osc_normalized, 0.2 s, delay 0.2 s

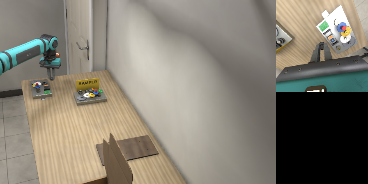R 714 311 102, 0 -1 -100, -74 67 -1, 14. Base. Camera 54 -1130 988, 59 61 -53, 75 -65 8

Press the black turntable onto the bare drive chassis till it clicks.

[-0.015, 0.136, -0.080, 0.000, 0.000, 0.000, 1.00, 0.000, 0.000, 0.000]
